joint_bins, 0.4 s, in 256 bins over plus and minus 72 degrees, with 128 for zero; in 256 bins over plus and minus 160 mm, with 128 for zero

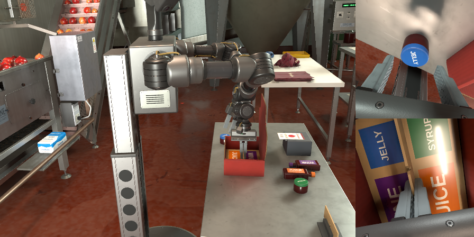R joints 90 -7 -127 97 -64 0 112, 417 -65 33, -3 -21 -98, -99 16 0, 2. L joints 86 25 -110 108 -69 12 4, 380 159 80, -37 -7 -93, 20 -98 0, 64. Torso joints 805. Base. Camera 148 -1401 705, -1 94 -34, 100 0 -4

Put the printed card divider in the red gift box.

126 129 130 127 125 127 127 1 128 128 128 128 128 128 128 149 127 128 128 128
